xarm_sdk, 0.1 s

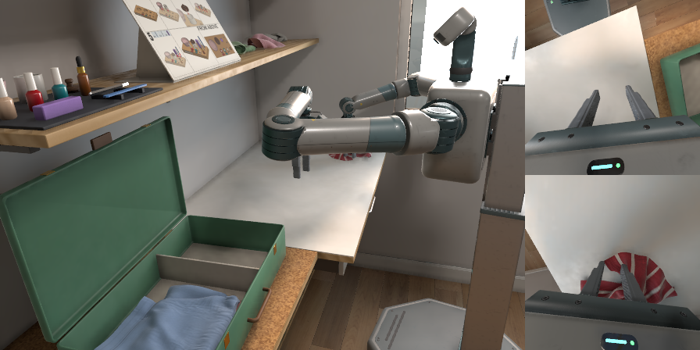R 583 -480 26, -2 -10 -100, 98 -18 -1, 38. L 497 217 209, 0 1 -100, 0 100 1, 61. Base. Camera -111 1386 738, 51 -77 -38, -85 -53 -7
right.set_servo_cartesian([582.5, -480.2, 26.4, -179.7, 5.6, 79.8])
right.set_gripper_position(252)
left.set_servo_cartesian([497.3, 217.3, 208.8, 179.6, -0.1, -179.9])
left.set_gripper_position(404)
base.move(0.0, 0.0, 0.0)

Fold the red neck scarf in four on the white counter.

right.set_servo_cartesian([582.6, -479.8, 18.1, -179.7, 4.8, 80.1])
left.set_servo_cartesian([497.1, 217.7, 208.8, 179.7, -0.1, -179.9])
